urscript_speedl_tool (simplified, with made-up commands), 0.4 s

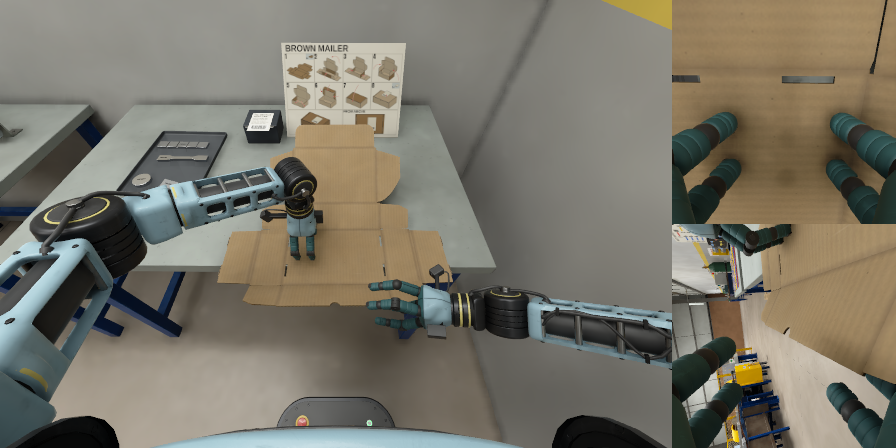R 85 514 196, -94 30 18, 30 95 -6, 68, tips 19 -39 131, 19 45 131, -19 39 131, -19 -38 131. L -79 566 379, 0 100 0, 0 0 100, 60, tips 19 38 131, 19 -39 130, -19 -39 131, -19 39 131. Base. Head 0 52. Camera 1433, 0 79 62, 100 0 0

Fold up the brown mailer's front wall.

right: speedl(in_tool([0.100, -0.051, 0.011, -0.37, -0.10, -0.05]), a=5)
right: rq_move(138)
right: set_thumb([0.000, 0.000, 0.000])
right: set_index([0.000, -0.011, 0.003])
right: set_middle([0.000, 0.000, 0.000])
right: set_ring([0.000, 0.000, 0.000])
left: speedl(in_tool([0.000, 0.000, 0.000, 0.00, 0.00, 0.00]), a=5)
left: rq_move(111)
left: set_thumb([0.000, 0.000, 0.000])
left: set_index([0.000, 0.000, 0.000])
left: set_middle([0.000, 0.000, 0.000])
left: set_ring([0.000, 0.000, 0.000])
set_base([0.000, 0.000, 0.000])
set_head([0.00, 0.00])
